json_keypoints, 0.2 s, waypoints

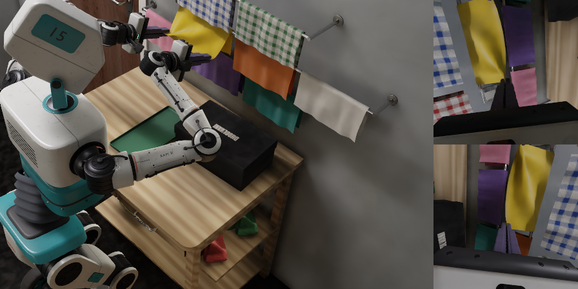R 589 -49 359, 93 8 -36, 35 4 93, 2. L 571 158 359, 93 8 -35, -35 -3 -94, 3. Base. Camera -470 -1209 1480, 50 51 -70, 75 -65 7
{"right": {"points": [477.1, -59.2, 401.7, 585.0, -49.6, 348.8, 592.7, -48.8, 369.3]}, "left": {"points": [458.9, 148.4, 401.5, 566.9, 157.6, 348.7, 574.8, 158.3, 369.9]}, "base": [0.0, 0.0, 0.000]}

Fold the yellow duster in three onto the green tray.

{"right": {"points": [466.5, -58.6, 424.2, 566.8, -49.9, 358.0, 576.3, -49.1, 375.7]}, "left": {"points": [448.0, 149.0, 423.7, 547.4, 157.6, 355.9, 559.2, 158.7, 378.1]}}
